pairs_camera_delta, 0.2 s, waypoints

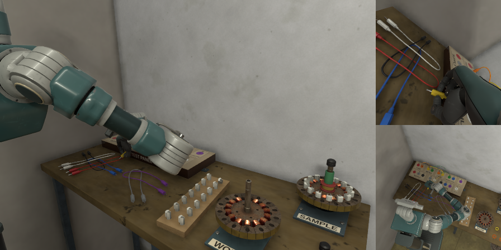R -280 138 1043, -1 92 40, -63 -31 71, 2, tips 18 34 106, 18 57 108, 7 43 67, -10 41 59, -21 40 54. Base. Camera 439, -3 -96 -28

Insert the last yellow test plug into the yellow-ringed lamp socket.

position x=+0 y=-12 z=-3 rotation rx=+0.0 ry=-0.7 rz=+0.0 grip=-2 thumb thumb_x=+0 thumb_y=+2 thumb_z=-1 index index_x=+0 index_y=-3 index_z=-2 middle middle_x=+0 middle_y=+0 middle_z=+1 ring ring_x=+0 ring_y=+1 ring_z=+0 little little_x=+0 little_y=-1 little_z=+1 | base forward=-1 left=+0 turn_left=+0.0
